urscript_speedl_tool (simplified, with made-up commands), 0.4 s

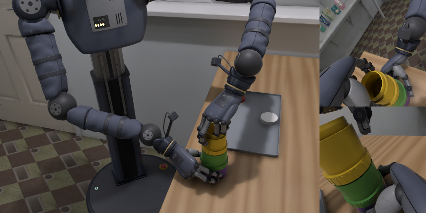R 104 769 722, 83 53 17, 20 -1 -98, 74, tips 15 1 125, 24 90 126, 6 91 125, -10 43 56, -22 42 51. L 110 631 722, 0 100 0, 79 0 61, 80, tips 15 1 125, 24 -94 126, 7 -94 125, -10 -40 66, -22 -39 59. Base. Camera 792, -5 59 81, 100 8 0

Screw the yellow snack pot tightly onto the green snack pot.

right: speedl(in_tool([0.000, 0.000, 0.000, 0.00, 0.00, 0.00]), a=5)
right: rq_move(97)
right: set_thumb([0.000, 0.000, 0.000])
right: set_index([0.000, 0.000, 0.000])
right: set_middle([0.000, 0.000, 0.000])
right: set_ring([0.000, 0.000, 0.000])
right: set_little([0.000, 0.000, 0.000])
left: speedl(in_tool([0.000, 0.001, 0.001, 0.01, 0.00, -1.09]), a=5)
left: rq_move(41)
left: set_thumb([0.000, 0.000, 0.000])
left: set_index([0.000, 0.000, 0.000])
left: set_middle([0.000, 0.000, 0.000])
left: set_ring([0.000, 0.000, 0.000])
left: set_little([0.000, 0.000, 0.000])
set_base([0.000, 0.000, 0.000])
